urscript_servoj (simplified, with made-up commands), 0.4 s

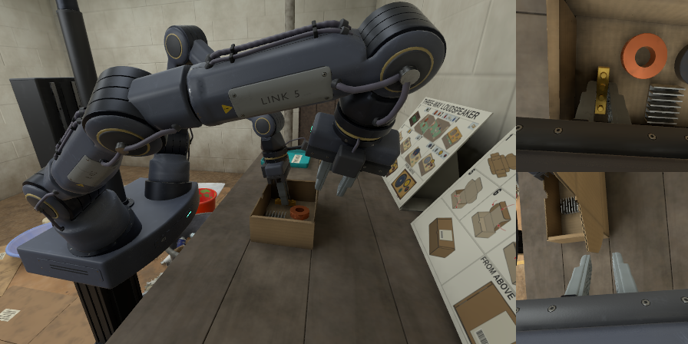R joints 6 56 27 27 -13 110 -76, 604 -178 1045, -20 47 -86, 97 -1 -22, 26. L joints -50 44 -40 100 6 38 12, 494 69 884, 21 -1 -98, -1 -100 0, 13. Torso joints 460. Base. Camera 582 -580 1219, -23 90 -36, 97 24 -3
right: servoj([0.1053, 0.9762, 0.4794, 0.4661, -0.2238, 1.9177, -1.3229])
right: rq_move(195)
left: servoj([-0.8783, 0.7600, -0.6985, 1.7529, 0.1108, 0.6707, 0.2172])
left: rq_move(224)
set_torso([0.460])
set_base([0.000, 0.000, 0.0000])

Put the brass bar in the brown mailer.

left: servoj([-0.8691, 0.7651, -0.6933, 1.7595, 0.1127, 0.6558, 0.2127])
left: rq_move(199)
set_base([0.000, 0.000, -0.0003])
